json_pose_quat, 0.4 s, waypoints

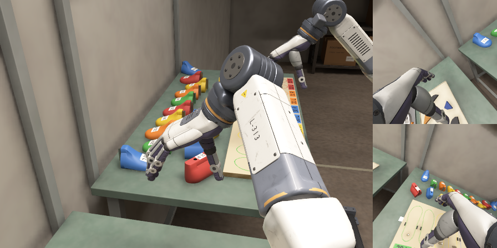R 439 -497 261, -4 18 -98, 98 -16 -7, 96, tips 15 -12 123, 21 106 124, 4 106 125, -13 107 122, -28 104 102. L 621 -68 234, 0 0 -100, -100 0 0, 96, tips 15 12 123, 21 -106 124, 4 -106 125, -13 -107 122, -28 -104 102. Base. Camera 506 419 585, 20 -87 -45, -98 -22 -2
{"right": {"position": [0.439, -0.497, 0.261], "rotation": [0.082, -0.762, -0.641, -0.043], "gripper": 0.096, "thumb": [0.015, -0.012, 0.123], "index": [0.021, 0.106, 0.124], "middle": [0.004, 0.106, 0.125], "ring": [-0.013, 0.107, 0.122], "little": [-0.028, 0.104, 0.102]}, "left": {"position": [0.621, -0.068, 0.234], "rotation": [0.000, -0.707, 0.707, 0.000], "gripper": 0.096, "thumb": [0.015, 0.012, 0.123], "index": [0.021, -0.106, 0.124], "middle": [0.004, -0.106, 0.125], "ring": [-0.013, -0.107, 0.122], "little": [-0.028, -0.104, 0.102]}, "base": [0.000, 0.000, 0.000]}

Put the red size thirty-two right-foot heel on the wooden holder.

{"right": {"position": [0.558, -0.442, 0.164], "rotation": [0.139, -0.820, -0.554, -0.046]}}
